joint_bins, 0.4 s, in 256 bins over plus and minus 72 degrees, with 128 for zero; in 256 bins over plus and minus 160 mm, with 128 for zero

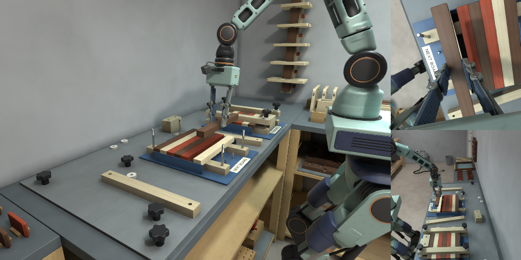R joints 7 21 24 116 -2 40 -64, 447 142 161, 3 14 -99, 99 -15 1, 29. Torso joints 365. Base. Camera 182 914 401, 39 -86 -32, -91 -41 0

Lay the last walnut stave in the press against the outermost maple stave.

121 130 128 140 125 113 136 0 128 128 128 128
